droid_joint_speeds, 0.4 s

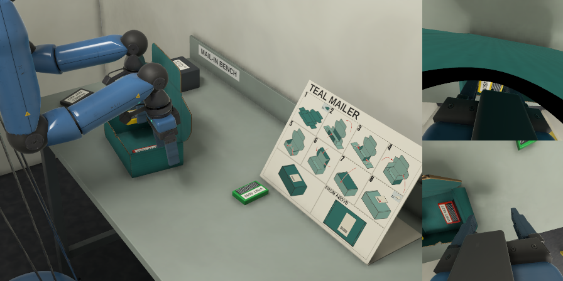R joints -3 -4 112 -1 -100 6, 435 -197 122, 14 -1 -99, -5 -100 0, 80. L joints -25 8 95 0 -103 23, 447 47 103, 0 0 -100, -4 -100 0, 54. Torso joints 833. Base. Camera -95 -1494 1055, 38 75 -54, 89 -45 1

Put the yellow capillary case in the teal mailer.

[0.00, 0.00, 0.00, 0.00, 0.00, 0.00, 0.15, 0.00, 0.00, -0.49, 0.00, 0.49, 0.00, 0.53, 0.000, 0.000, 0.000, 0.000]
